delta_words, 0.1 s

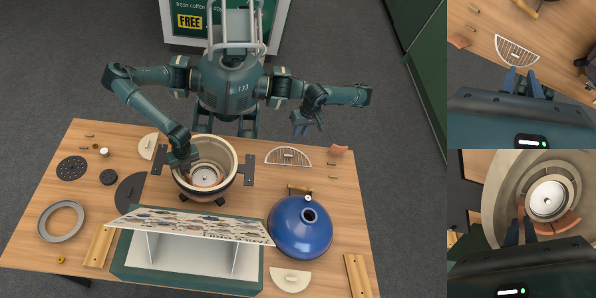R -96 960 533, 3 100 -7, 91 0 41, 12. L 352 878 676, 0 100 -2, -99 0 -16, 24. Base. Camera 1879, 5 83 56, 100 -5 0

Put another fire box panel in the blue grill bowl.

R right 1 down 4 tipaway 0 close 12 B500500500
